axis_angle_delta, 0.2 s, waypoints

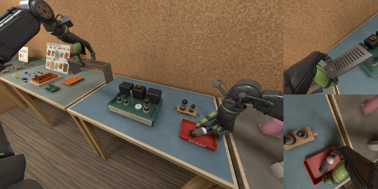R 427 -192 56, -22 60 -76, 25 -72 -65, 70, tips 15 4 124, 24 89 125, 6 90 126, -10 41 65, -21 39 59. L 534 428 283, 0 0 -100, -98 18 0, 51, tips 15 -13 125, 24 -79 126, 7 -80 125, -10 -43 55, -22 -42 51. Camera 107 22 445, 78 19 -60, 24 -97 0

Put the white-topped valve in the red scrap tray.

right position: 0.3 -0.8 1.1; rotation: -0.01 -0.09 1.00 0.5; gripper: 7.1; thumb: 0.0 -0.1 0.0; index: 0.0 0.0 0.0; middle: -0.2 0.1 -0.1; ring: 0.0 0.0 0.1; little: 0.1 0.0 0.0
left position: 0.0 0.0 0.1; rotation: -0.91 -0.40 -0.09 0.4; gripper: 3.6; thumb: 0.1 -1.3 -0.1; index: -0.2 0.8 -0.1; middle: -0.1 0.6 -0.1; ring: 0.0 0.1 0.0; little: 0.1 0.1 0.0
